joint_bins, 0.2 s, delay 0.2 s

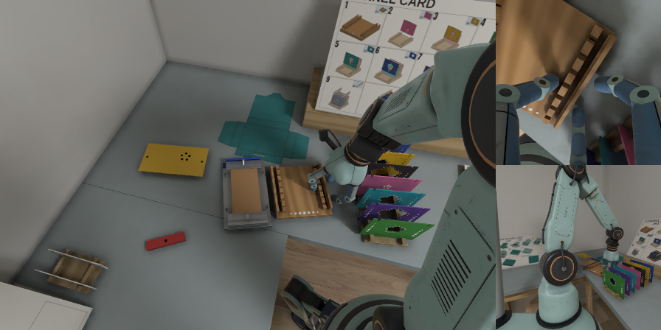R joints 57 6 134 33 37 58, 204 -257 25, 16 7 -99, -77 -62 -17, 47, tips 0 -35 147, 25 15 147, -26 15 146. Torso joints 155. Base. Camera 169 139 638, 33 -45 -83, -81 -59 0

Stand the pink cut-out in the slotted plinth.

128 127 128 127 129 129 79 128 128 128 128 128 128 128 128 128 128 128 128 128
